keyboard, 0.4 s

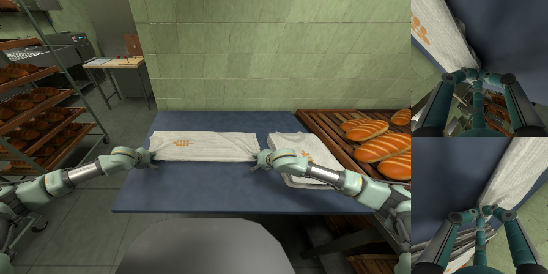R 277 566 452, -1 76 65, 0 -65 76, 4, tips 0 -4 147, 11 7 147, -10 8 147. L -294 566 460, 0 76 64, 1 64 -76, 4, tips 0 8 146, 10 -7 145, -6 -7 146. Base. Head 0 42. Camera 596, 0 67 74, 100 0 0

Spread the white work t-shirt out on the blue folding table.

R> d1 f2 s10 z38 L> a1 f2 s12 z35
